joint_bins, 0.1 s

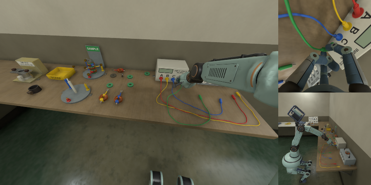R joints -1 7 99 0 20 1, 633 14 878, 64 2 -77, 76 1 64, 18, tips 0 27 100, 13 3 143, -10 2 142. Torso joints 34. Base. Camera 100 222 1279, 70 11 -70, 15 -99 0

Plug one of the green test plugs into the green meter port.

129 132 125 130 128 125 5 128 128 128 128 128 128 128 128 128 128 128 128 128
